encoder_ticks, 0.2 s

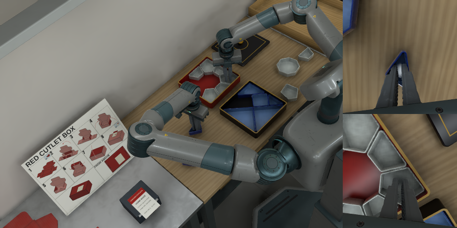R joints 103 16 -110 88 -77 74 100, 643 -43 917, 0 -1 -100, -54 -84 0, 7. L joints 111 46 -120 120 -85 70 0, 521 240 903, 0 0 -100, 94 34 0, 8. Torso joints 663. Base. Camera -387 722 2419, 55 -23 -80, -56 -81 -15
3221,2234,792,3045,1175,2894,3184,7,3306,2568,684,3414,1083,2847,2046,8,663,0,0,2048

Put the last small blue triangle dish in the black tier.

3263,2254,799,3064,1205,2913,3194,8,3347,2569,708,3418,1129,2882,2041,12,663,0,0,2048
